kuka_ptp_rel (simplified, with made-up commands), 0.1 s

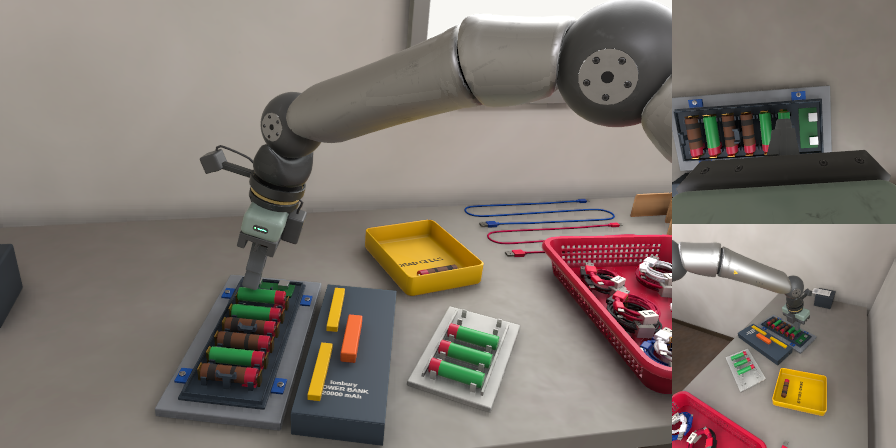R joints 42 57 -5 58 13 53 -34, 584 -491 879, 24 -7 -97, -29 -96 0, 0. Torso joints 488. Camera 604 216 1301, -17 -89 -43, -98 17 3

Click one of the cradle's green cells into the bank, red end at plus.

PTP_REL {A1 0.07, A2 0.09, A3 0.06, A4 0.39, A5 0.04, A6 -0.45, A7 -0.15}
